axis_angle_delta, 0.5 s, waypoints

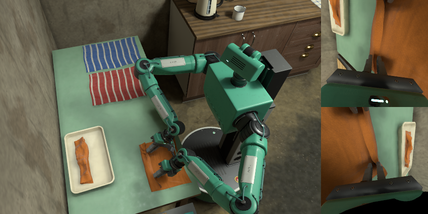R 540 76 841, 69 1 -73, 73 -1 69, 14. L 544 219 831, 67 -6 -74, -74 1 -67, 14. Base. Camera 721 729 2139, -20 -56 -80, -95 31 2

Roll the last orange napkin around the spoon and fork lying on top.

right position: -0.2 0.0 0.3; rotation: 0.19 0.98 -0.03 0.8
left position: -0.3 0.0 0.2; rotation: 0.07 1.00 0.03 0.7
base: 0.0 0.0 0.0
